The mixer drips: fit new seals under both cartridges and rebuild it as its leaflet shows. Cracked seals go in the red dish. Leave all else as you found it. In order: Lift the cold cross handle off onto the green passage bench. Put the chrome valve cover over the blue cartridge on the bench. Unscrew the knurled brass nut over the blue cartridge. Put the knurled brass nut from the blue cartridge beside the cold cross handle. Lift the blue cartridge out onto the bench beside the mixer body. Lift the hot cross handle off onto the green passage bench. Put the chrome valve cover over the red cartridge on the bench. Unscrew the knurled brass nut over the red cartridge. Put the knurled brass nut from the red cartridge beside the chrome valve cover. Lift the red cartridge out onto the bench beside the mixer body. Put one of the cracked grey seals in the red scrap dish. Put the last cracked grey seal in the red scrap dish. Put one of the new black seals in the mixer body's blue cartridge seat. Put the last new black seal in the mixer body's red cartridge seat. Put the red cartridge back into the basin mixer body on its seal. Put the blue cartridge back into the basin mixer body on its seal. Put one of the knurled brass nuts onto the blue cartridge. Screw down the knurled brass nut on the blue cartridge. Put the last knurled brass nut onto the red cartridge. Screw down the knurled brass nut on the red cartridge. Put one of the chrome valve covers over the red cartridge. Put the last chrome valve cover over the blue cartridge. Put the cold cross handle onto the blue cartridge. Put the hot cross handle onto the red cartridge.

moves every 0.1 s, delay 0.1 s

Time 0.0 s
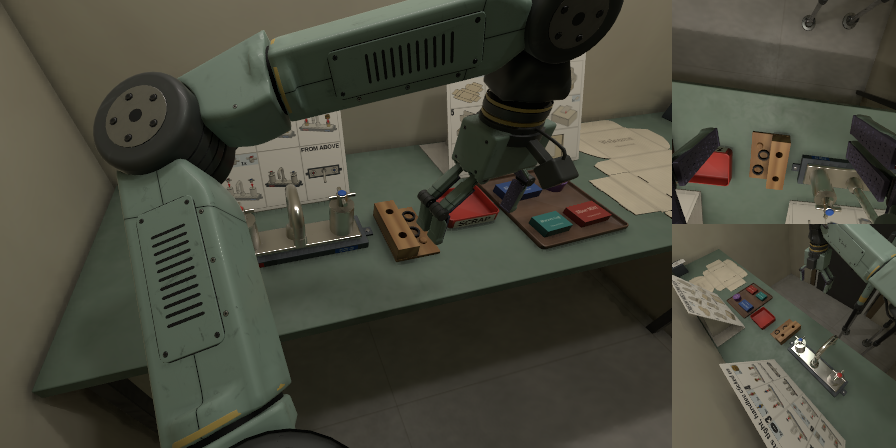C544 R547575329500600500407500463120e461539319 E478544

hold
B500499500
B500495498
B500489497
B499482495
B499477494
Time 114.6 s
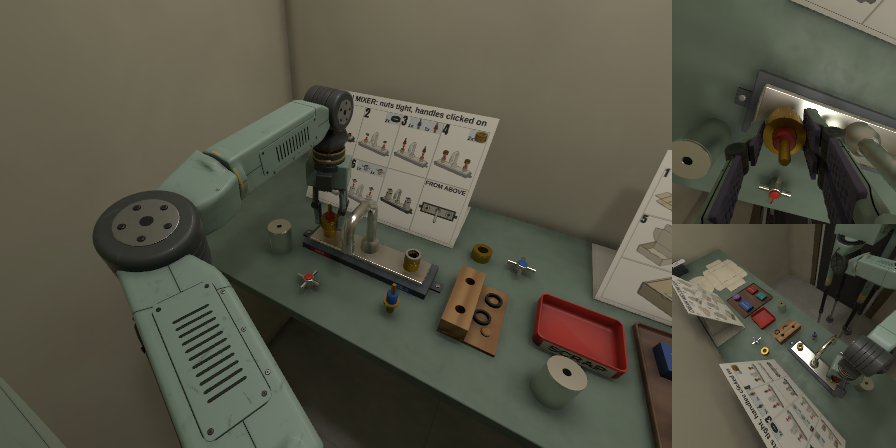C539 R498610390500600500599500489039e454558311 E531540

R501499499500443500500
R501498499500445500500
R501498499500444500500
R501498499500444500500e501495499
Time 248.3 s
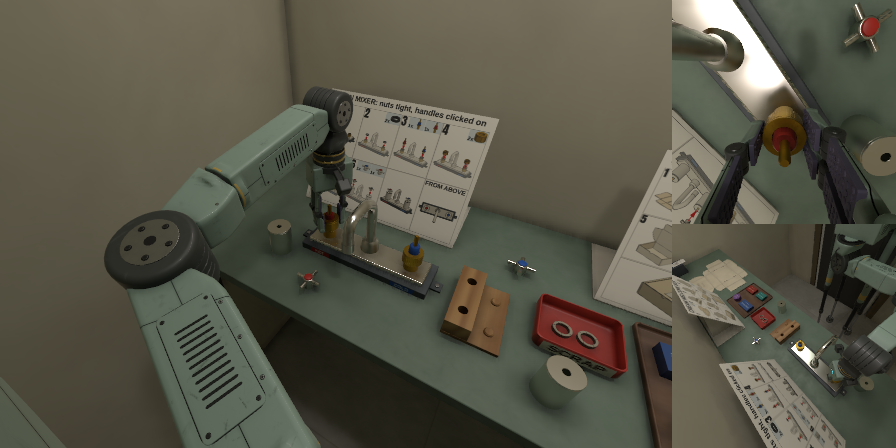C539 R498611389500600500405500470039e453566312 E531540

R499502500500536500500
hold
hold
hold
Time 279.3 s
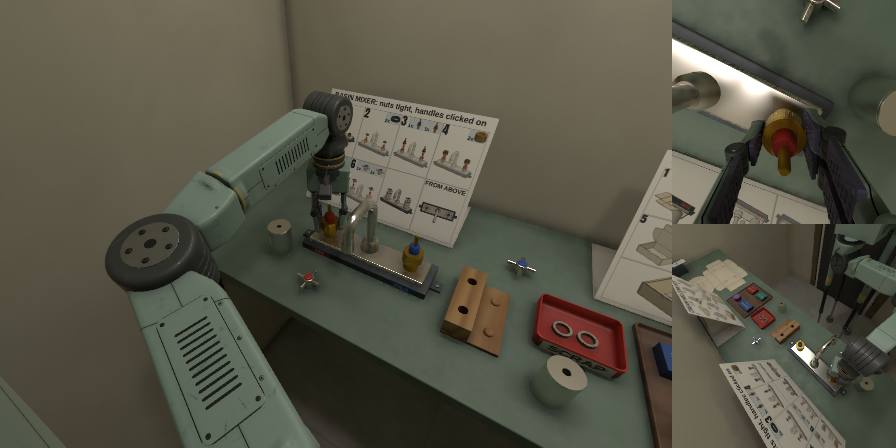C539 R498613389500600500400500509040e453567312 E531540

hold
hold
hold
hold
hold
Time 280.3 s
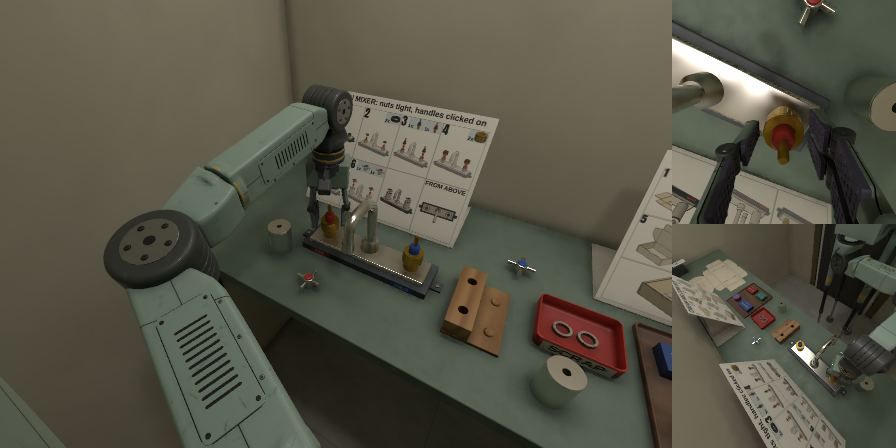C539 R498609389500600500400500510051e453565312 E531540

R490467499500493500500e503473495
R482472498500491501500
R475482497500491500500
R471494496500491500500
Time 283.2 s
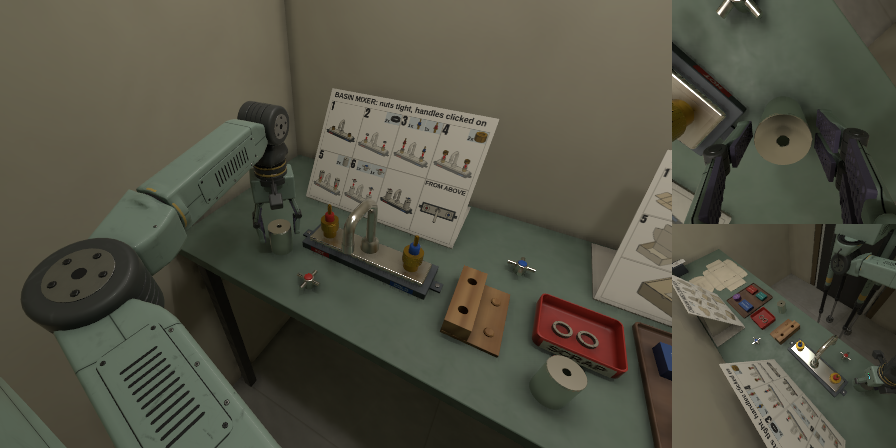C539 R469616386500600500403500476062e441566300 E531540

hold
hold
hold
hold
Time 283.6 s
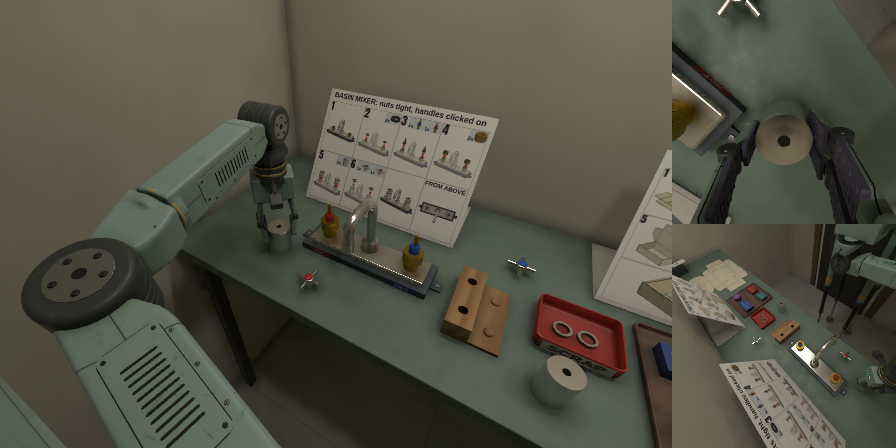C539 R469616386500600500403500476049e441566300 E531540

hold
hold
R500495500
R501489500
R503479500
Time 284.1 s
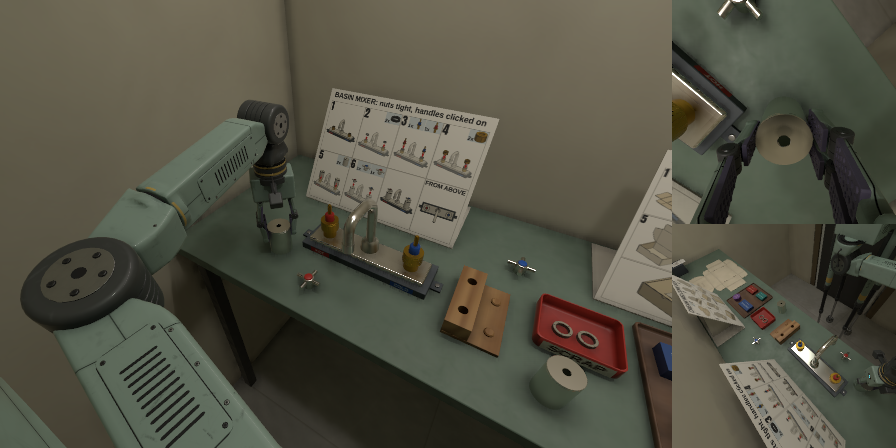C539 R469614386500600500403500476049e441565300 E531540

R506472501
R515466503
R525463503
R533459504
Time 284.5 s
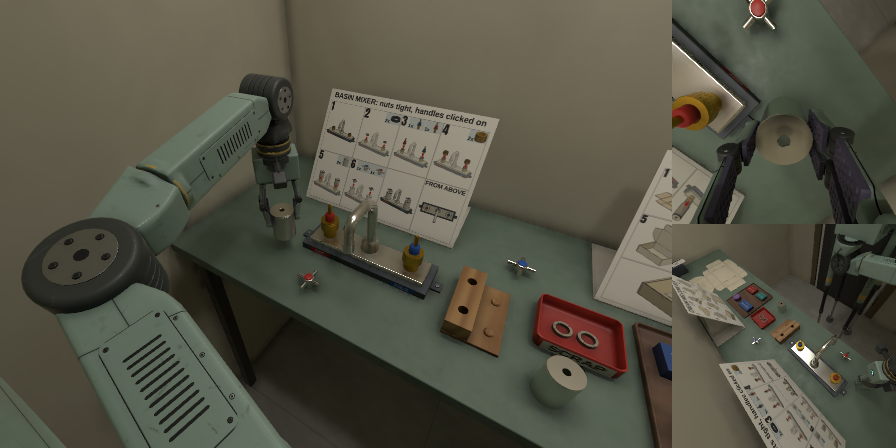C539 R473602386500600500403500476049e444560302 E531540

R535459504
R535463505
R534468505
R532479504
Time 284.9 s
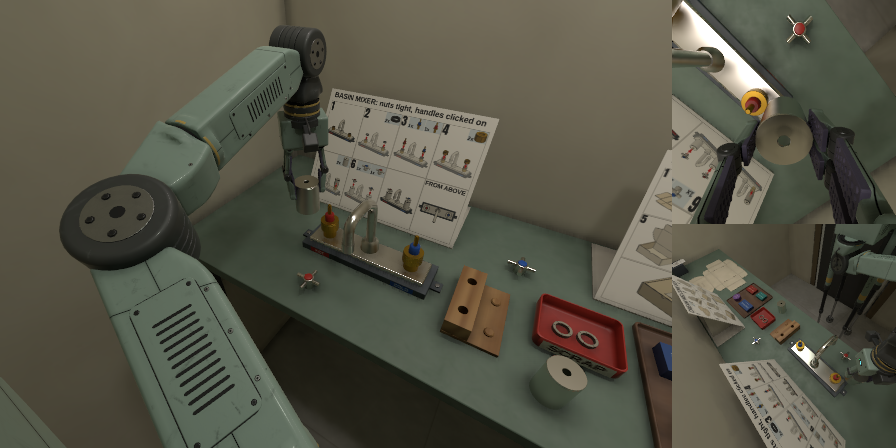C539 R488586388499600500403500476049e453551307 E531540

R528490504
R517502503
R508508501
R502507500500500499500
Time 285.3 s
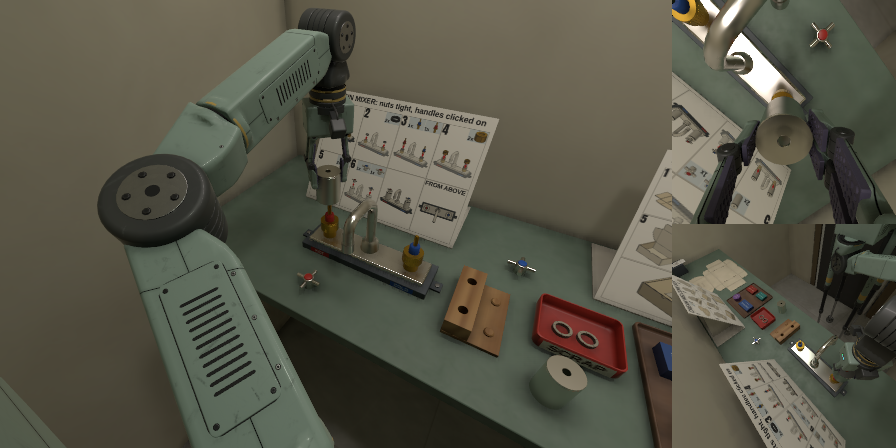C539 R497583389499600500403499476049e460548312 E531540

hold
hold
hold
R499505500
R499511499
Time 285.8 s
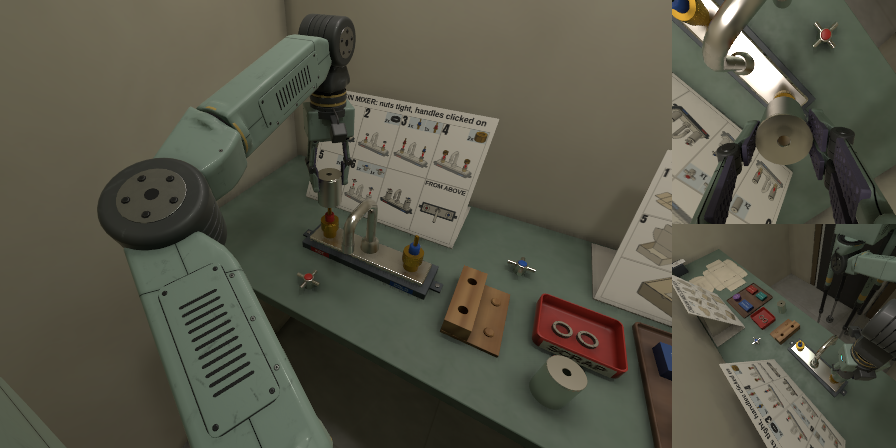C539 R498584389500600500403500476049e459550312 E531540

R499518500
R500522500
R500525500
R500525500
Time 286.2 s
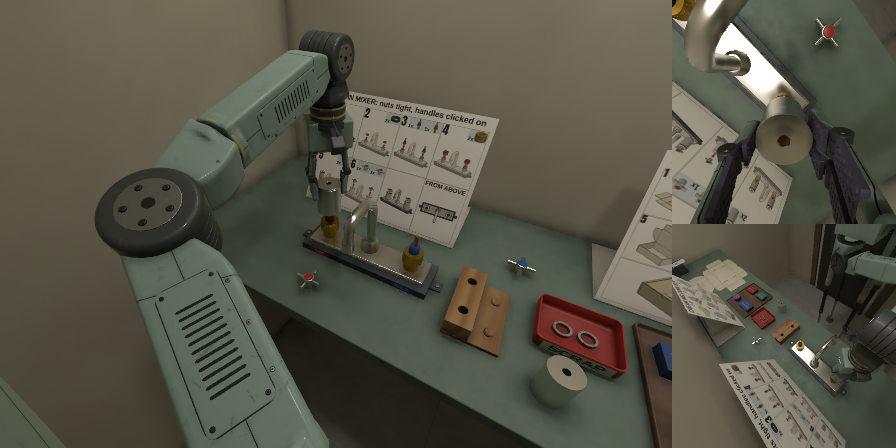C539 R498591389500600500403500476049e457553312 E531540

R500526500
R500525500
R500523500
R500519500
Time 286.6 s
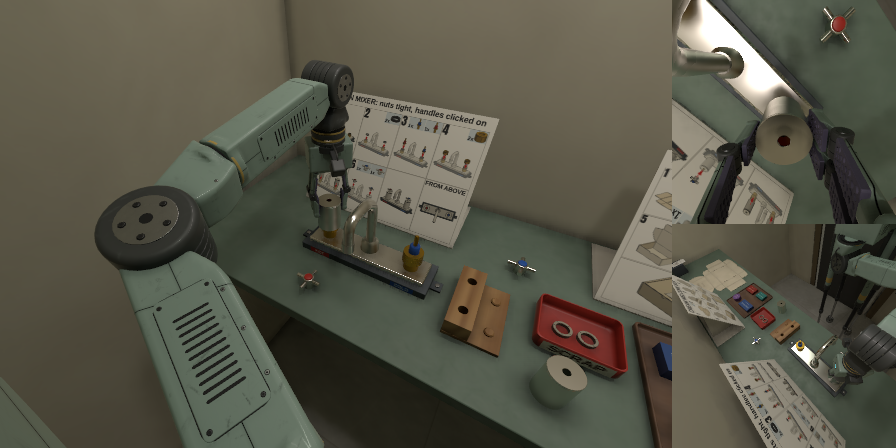C539 R498602389500600500403500476049e455558311 E531540

R500513500
R500509500
R500504500
hold
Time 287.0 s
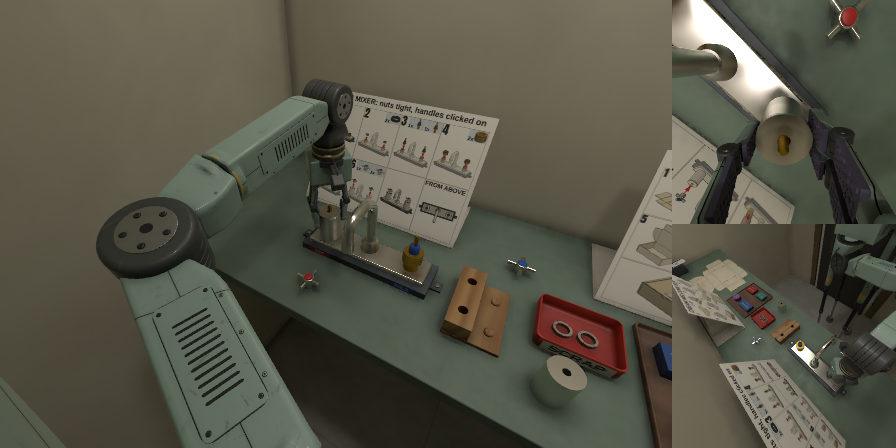C539 R498608389500600500403500476049e454561311 E531540

hold
R500501500500500500517
hold
hold
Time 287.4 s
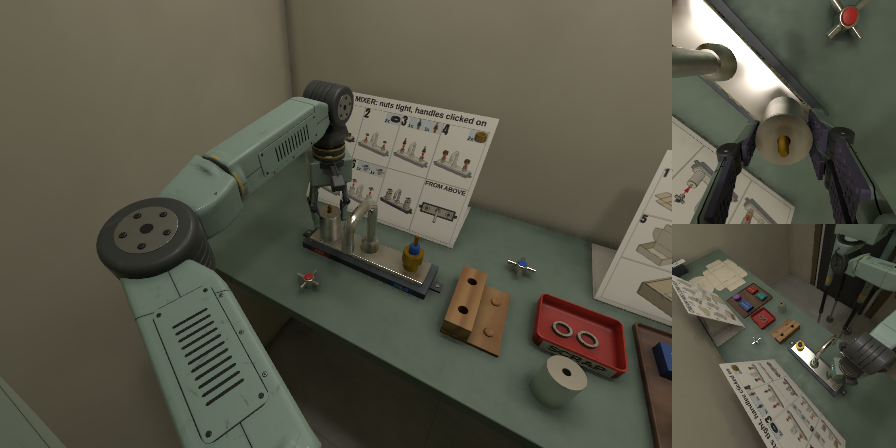C539 R498608389500600500403500476051e454561311 E531540

hold
hold
hold
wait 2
R500495500
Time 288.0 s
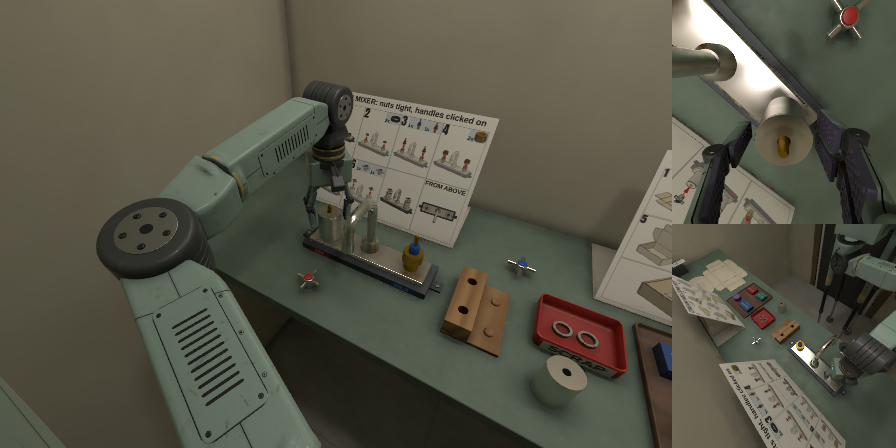C539 R498608389500600500403500476066e454561311 E531540

R500488500500500500503
R500477500
R501469499
R506461495
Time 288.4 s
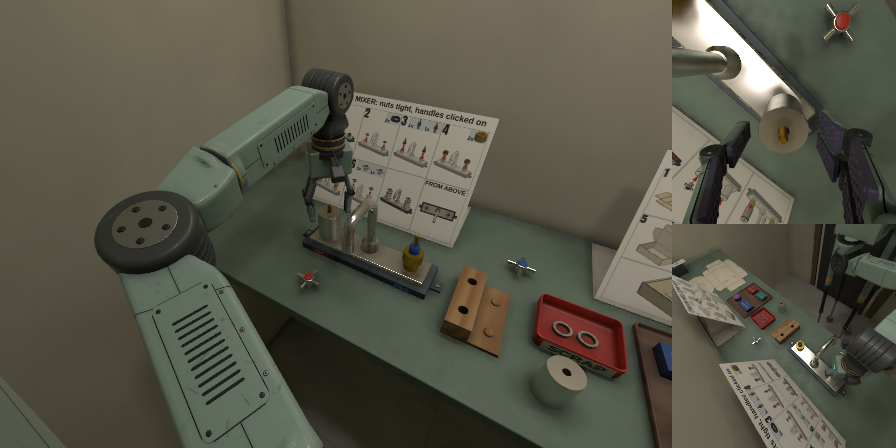C539 R497602389500600500403500476069e454559311 E531540

R511456490
R515453485
R520454479
R528466472
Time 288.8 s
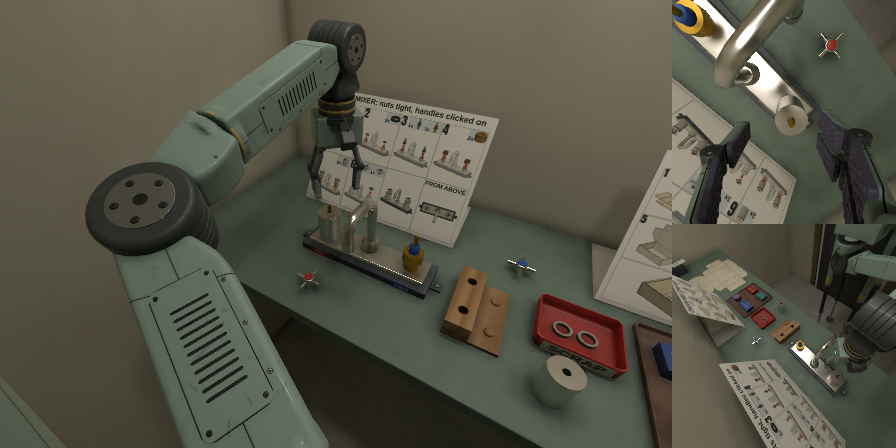C539 R503583384500600501403500476069e457550310 E531540

R535481466
R540494461
R540502460
R540506460e501494497
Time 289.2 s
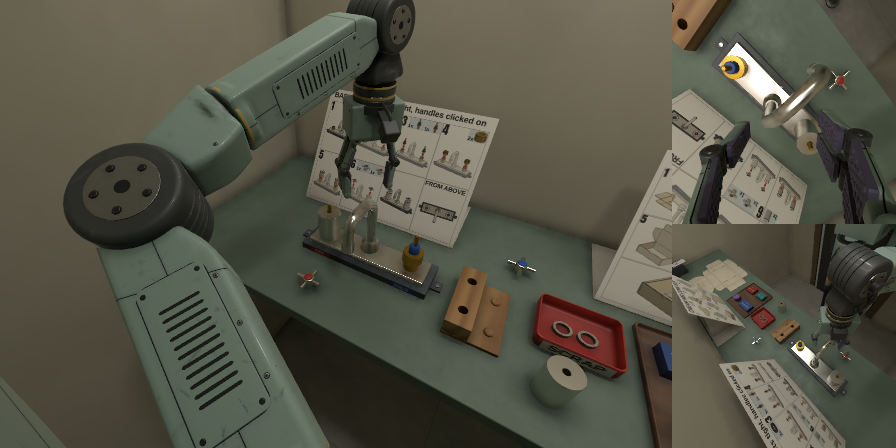C539 R517576370500600501403500476069e458544308 E531540

R541509460e503494499
R540512461e505496502
R540516461e507498505
R540518461e509499506
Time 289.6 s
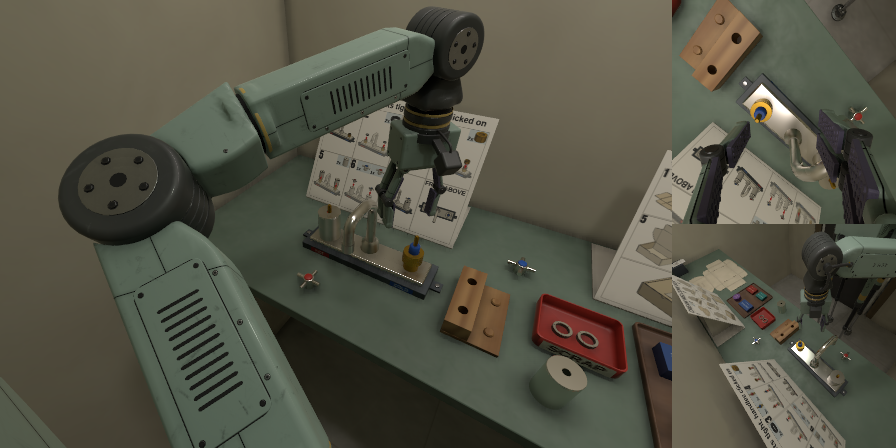C539 R534580353499600501403500476069e459541307 E531540

R540519461e512499508
R540519461e515507515
R540519462e519513520
R540520462e523509519
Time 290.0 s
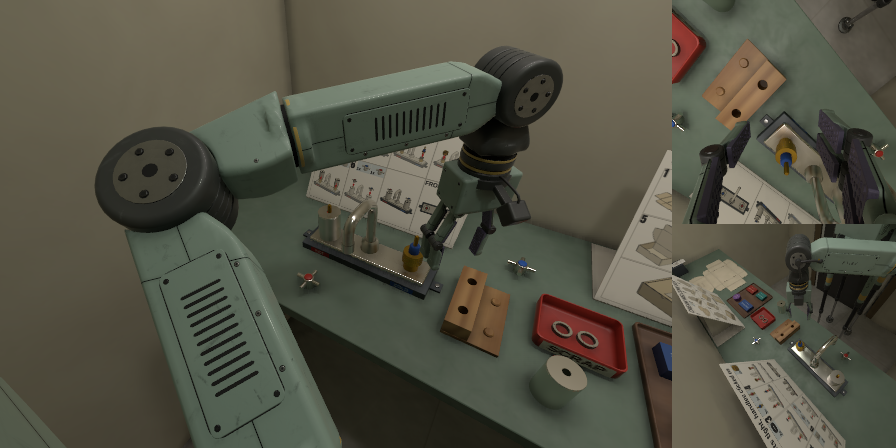C539 R550588337499600501403500476069e464541311 E531540

R539520462e526504517
R538518462e530512521
R539518461e535512521
R538518463
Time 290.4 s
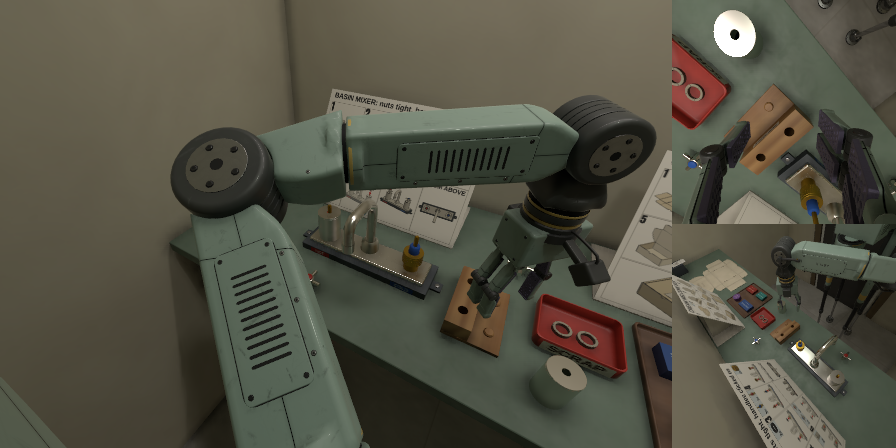C539 R566595321499600501403500476069e475545319 E531540

R535517465
R531515469e536511515
R526512475e532516514
R518508484e522510508
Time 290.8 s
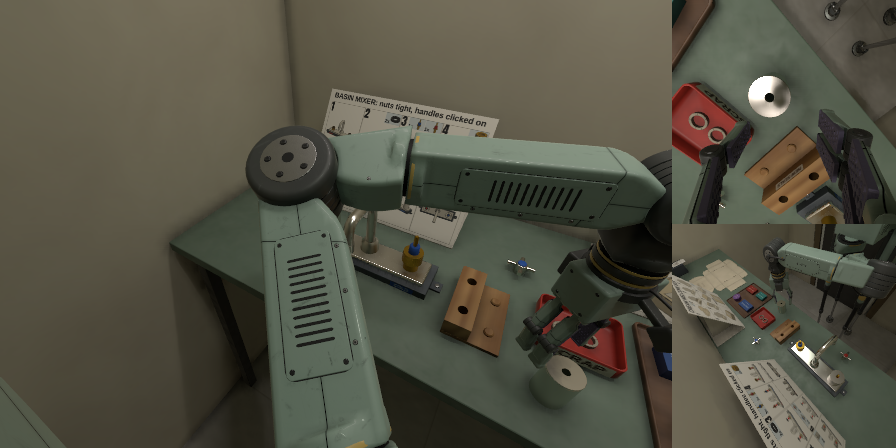C539 R580602307499600501403500476069e491547325 E531540

R512505489
R506502494
R502501498
hold
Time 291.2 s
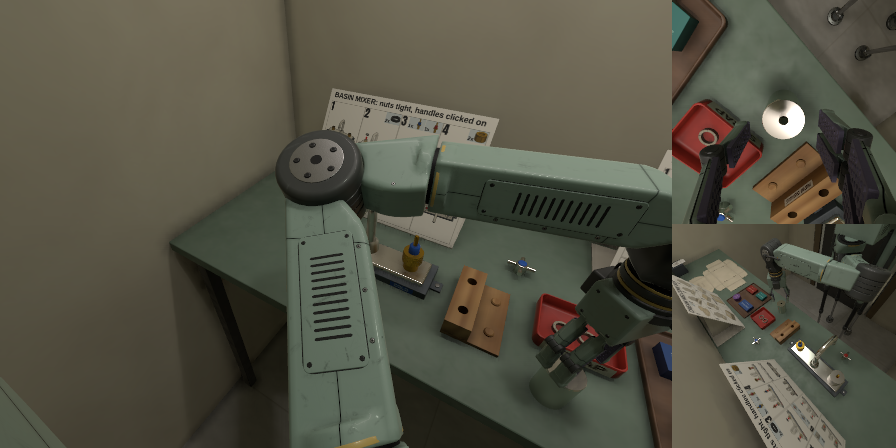C539 R584604303500600500403500476069e498549327 E531540

hold
R500505500
R500512500
R500520500
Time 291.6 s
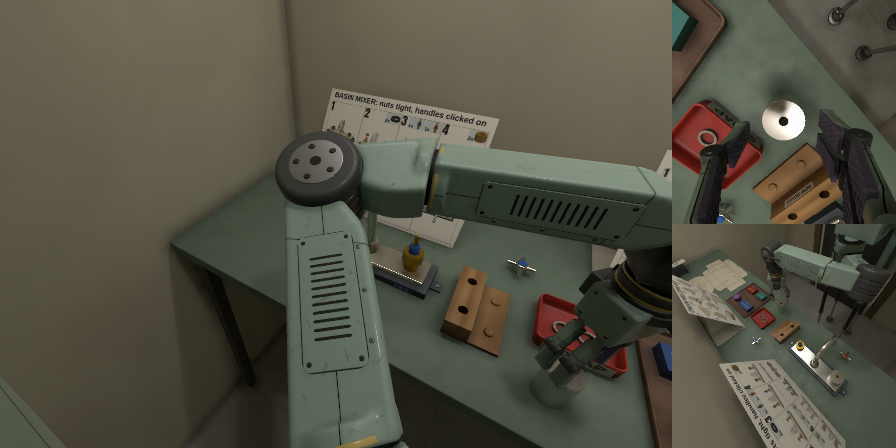C539 R584605303500600500403500476069e498550328 E531540

R500524500
R500522500
R500515500
R500508500
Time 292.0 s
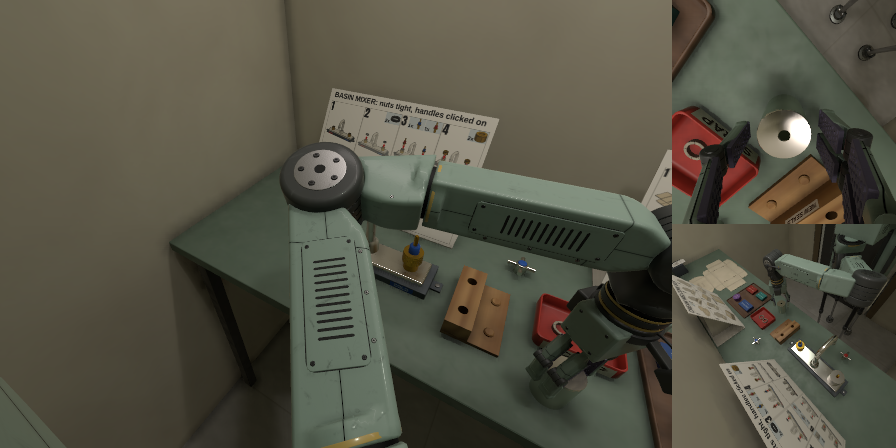C539 R584614303500600500403500476069e498553329 E531540

R500503500
hold
R500500500500500500467
hold
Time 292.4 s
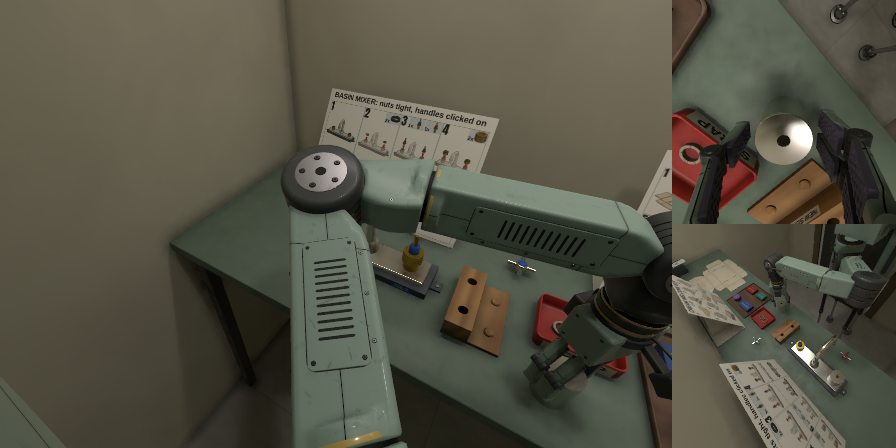C539 R584616303500600500403500476069e498554329 E531540

hold
hold
hold
hold
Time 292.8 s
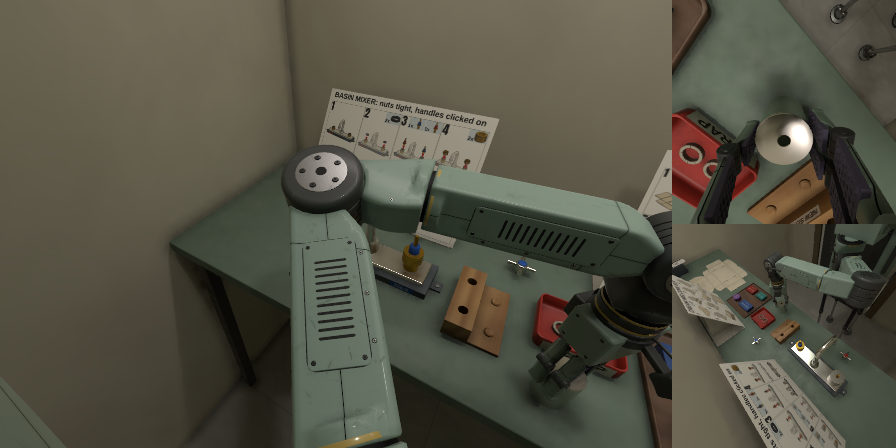C539 R585616303500600500403500476049e498554329 E531540

hold
hold
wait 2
R500494500
R499488501
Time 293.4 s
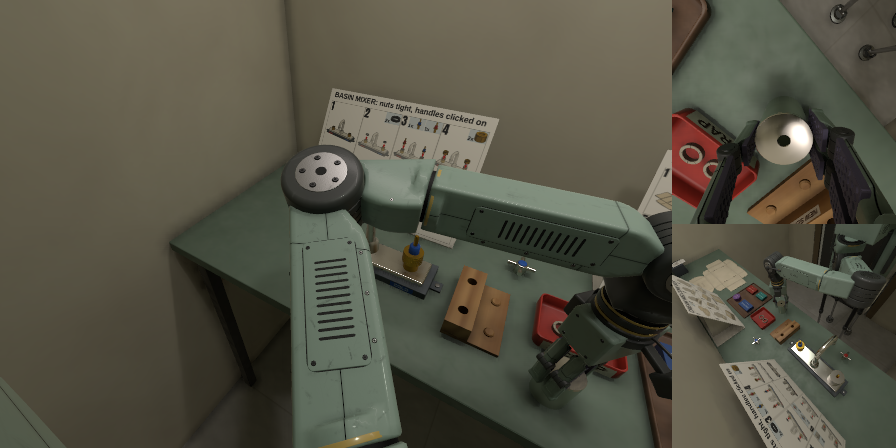C539 R585616303500600500403500476049e498554329 E531540

R497480504
R493476509
R485476521
R477478532
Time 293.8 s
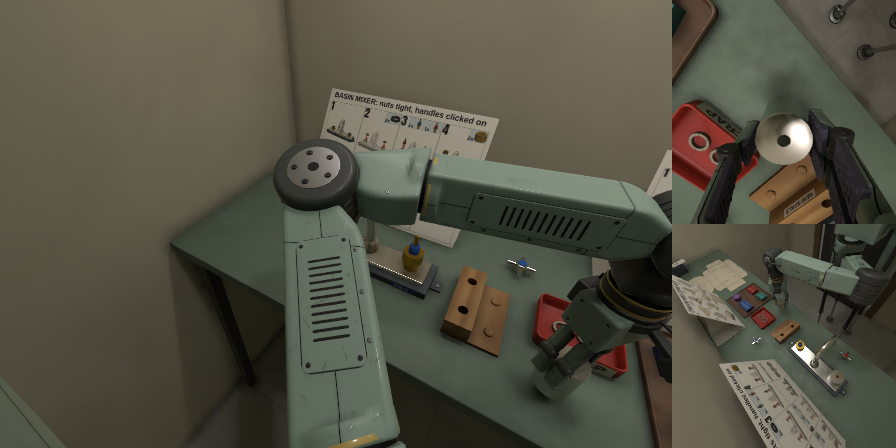C539 R583608305500600500403500476049e496552328 E531540

R471480539
R469480542
R468481543
R469481543
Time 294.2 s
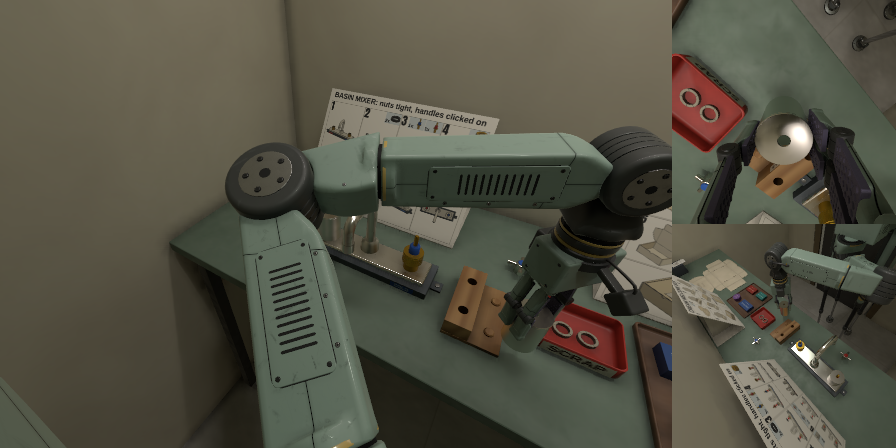C539 R572599320500600500403500476049e483552325 E531540

R469482542
R469481543
R469481543
R469481542e487488489
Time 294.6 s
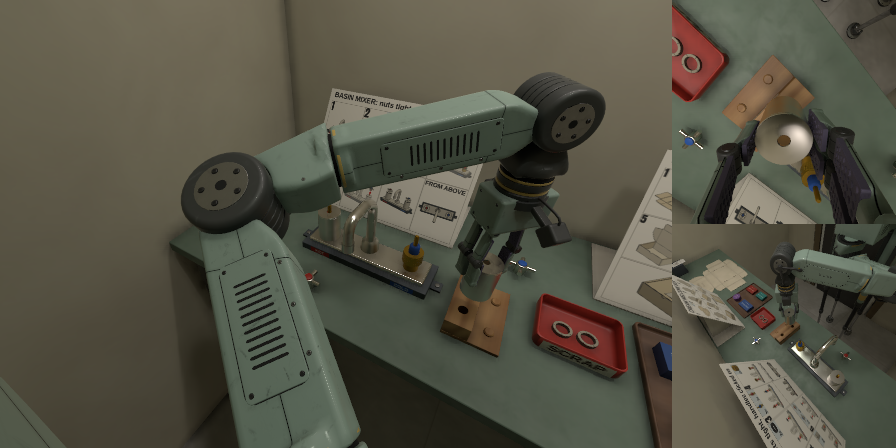C539 R559592338500600500403500476049e473553321 E531540

R470482541e489481487
R472483539e493485490
R475487535
R480494527
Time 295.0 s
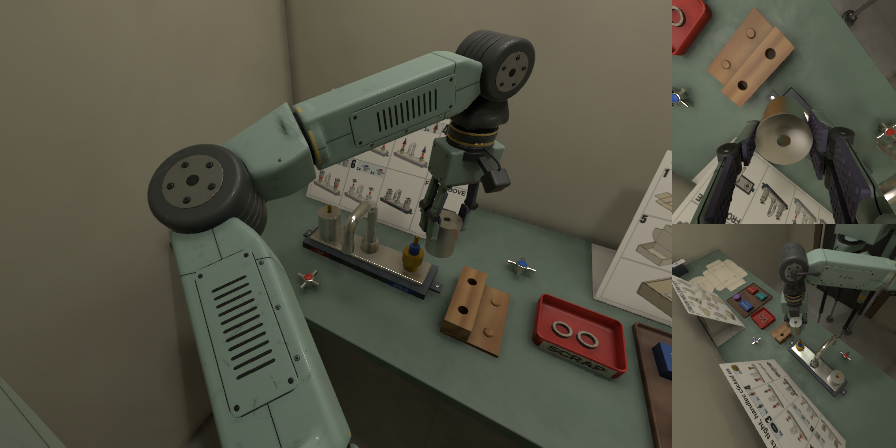C539 R547584355500600500403500476049e469548317 E531540

R487502517
R494507508
R499506503
R500503501
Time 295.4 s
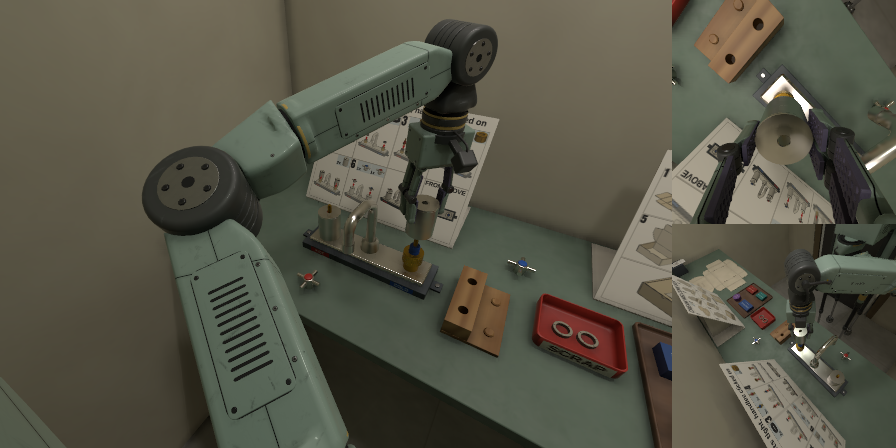C539 R540584363500600500403500476049e468549317 E531540

hold
hold
R501505500
R501510500
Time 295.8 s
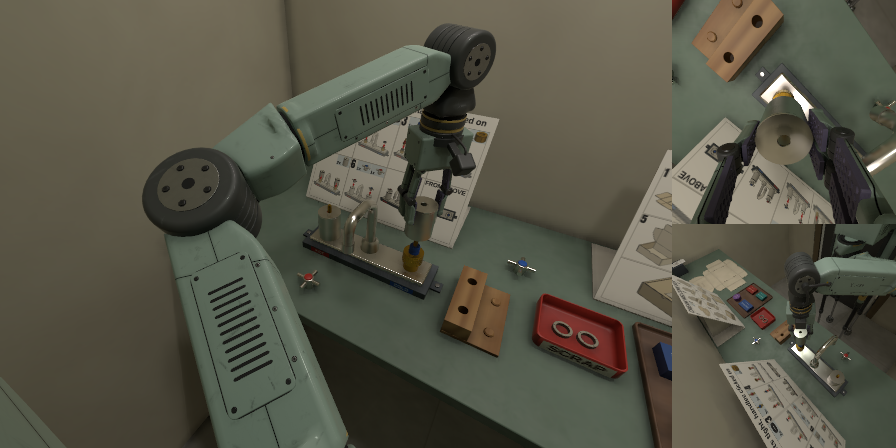C539 R540585364500600500403500476049e467549317 E531540

R500517500
R500522500
R500525500
R500526500
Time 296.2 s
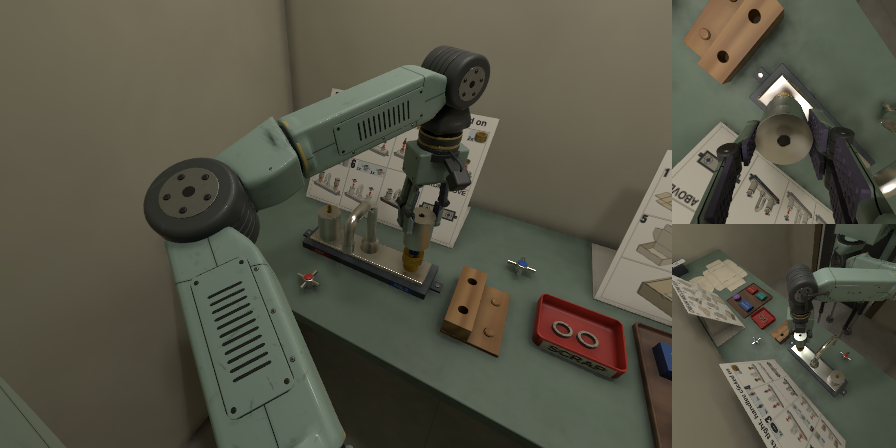C539 R541592364500600500403500476049e466552317 E531540

R499526499
R500525499
R500523500
R500519500
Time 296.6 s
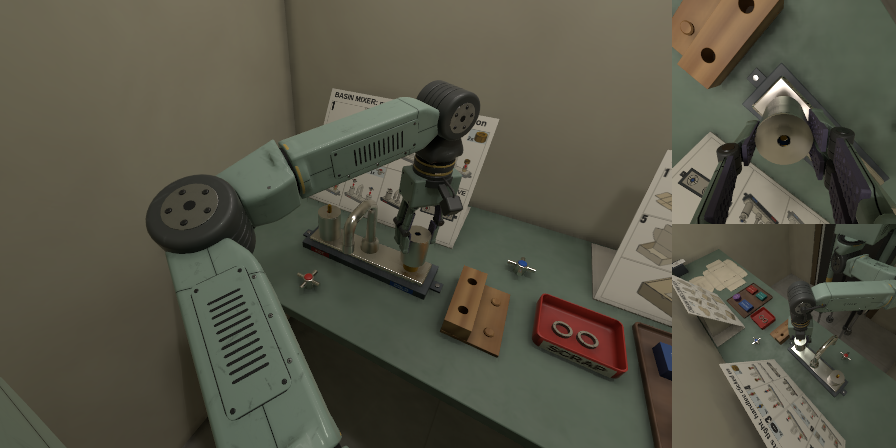C539 R541603363500600500403500476049e464558318 E531540

R500514500
R500509500
hold
hold
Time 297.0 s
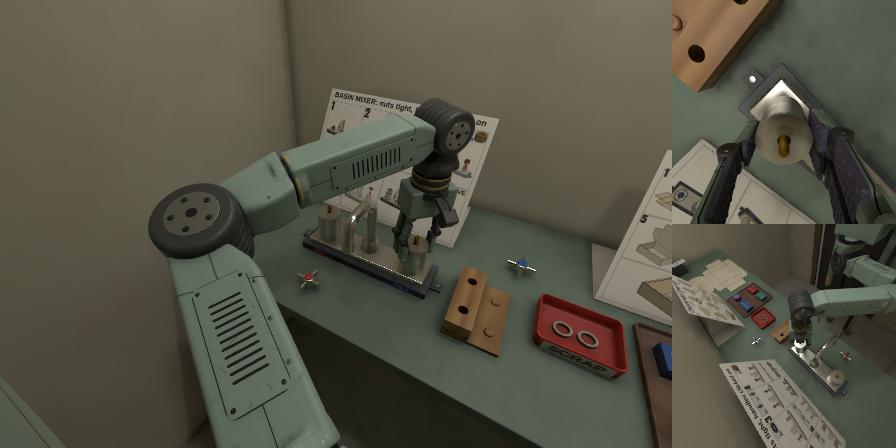C539 R540608363500600500403500476049e463561318 E531540

hold
hold
R500501500500500500517
hold
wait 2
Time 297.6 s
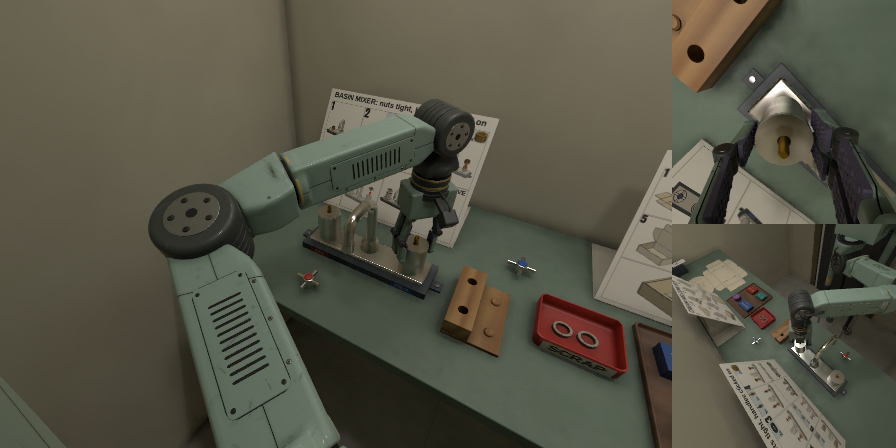C539 R540609363500600500403500476058e463561318 E531540

hold
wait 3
R500495500
R500488500
R500478500
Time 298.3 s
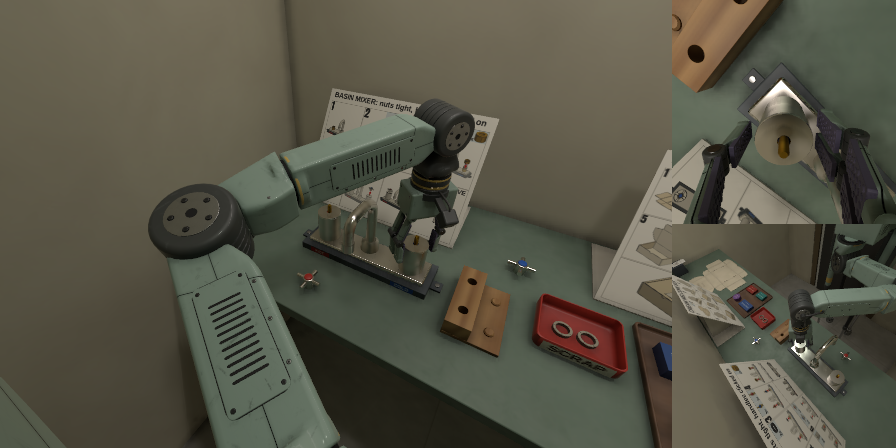C539 R540608363500600500403500476066e463561318 E531540

R501471500500500500492
R508471501
R517478501
R527488501
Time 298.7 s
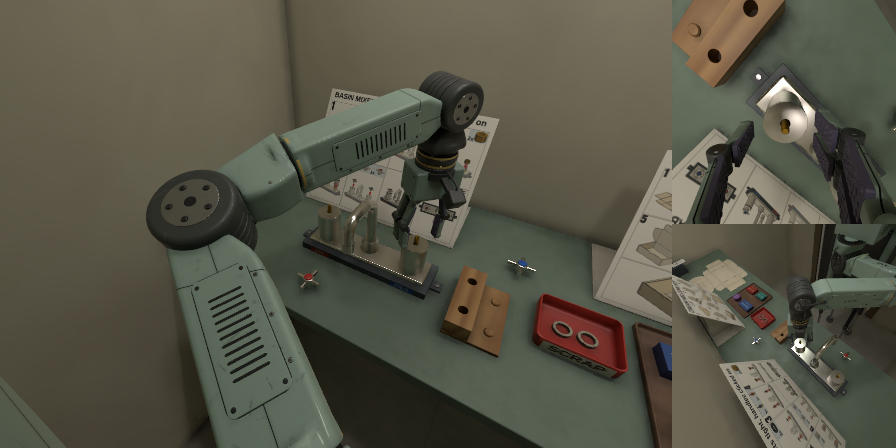C539 R542597364500600500403500476059e466556318 E531540

R534496501
R537504501
R537510501
R541516502
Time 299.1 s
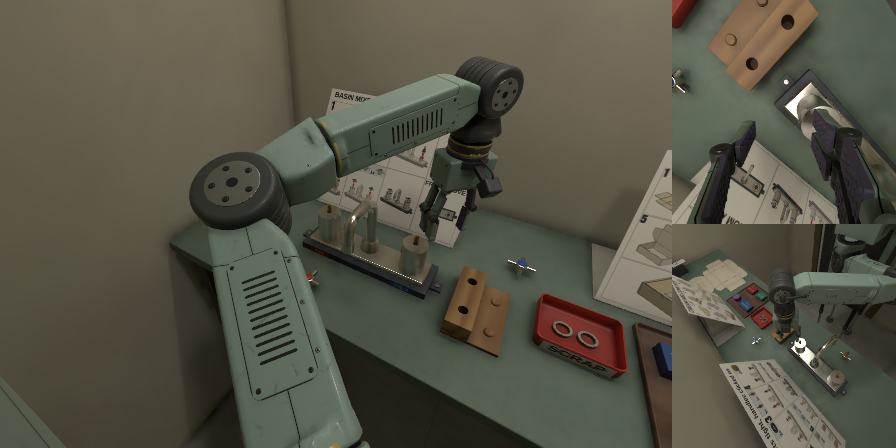C539 R555595364500600500403500476058e477553323 E531540

R547520502
R551522502
R552522502
R551521502
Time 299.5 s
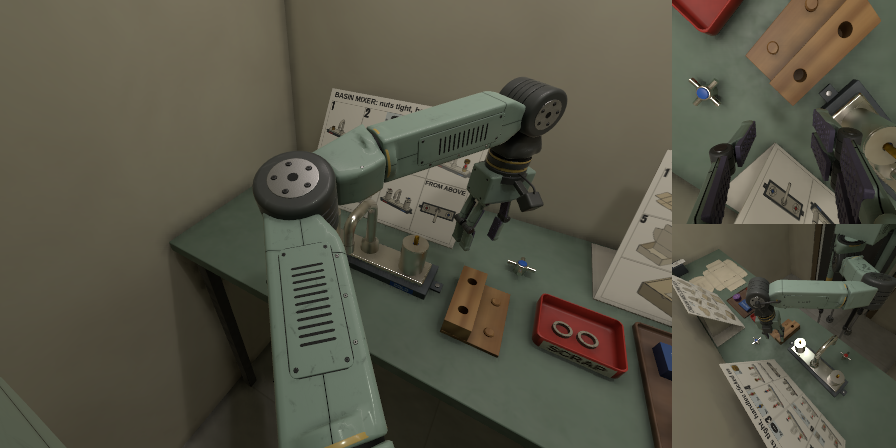C539 R573602365499600500403499476058e492556329 E531540

R549520502
R542517502
R533514501
R524510501
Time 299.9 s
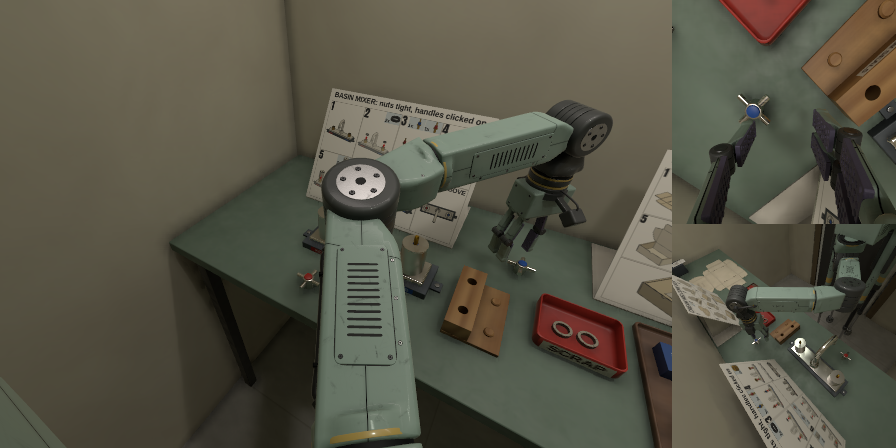C539 R593611365499600500403499476058e510560331 E531540

R516507501
hold
R502500500
hold
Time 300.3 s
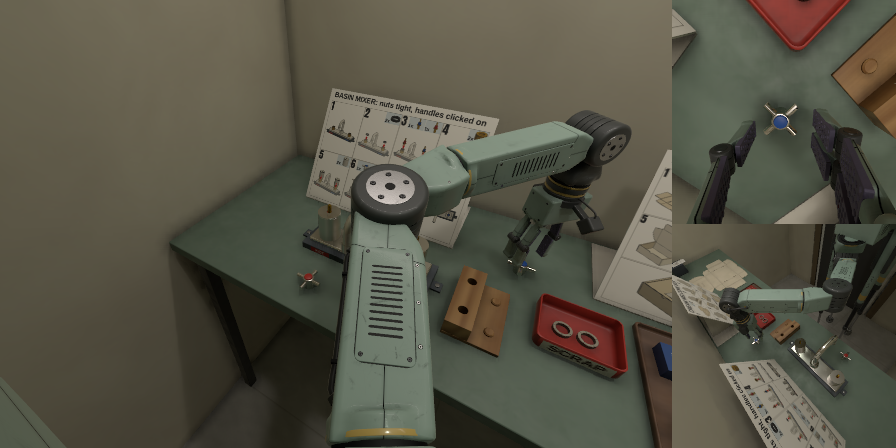C539 R601614365499600500403499476058e518562331 E531540

R500500500
R500501500
R499505501500502500500
R499510502500503500500
